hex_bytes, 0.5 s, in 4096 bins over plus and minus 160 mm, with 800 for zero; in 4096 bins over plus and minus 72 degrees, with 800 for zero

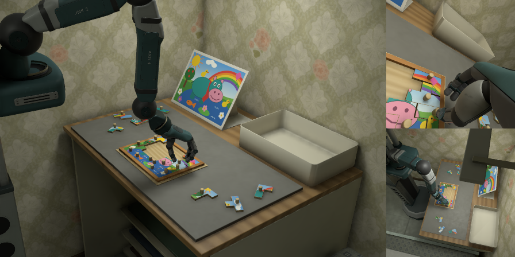R -26 785 1321, 2 100 2, 98 -2 20, 27, tips 15 26 125, 21 68 126, 4 68 125. Camera 850, 1 45 89, 100 -2 0

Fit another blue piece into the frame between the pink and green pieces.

2249A580381E7E2972B8D800800800800800800800800800
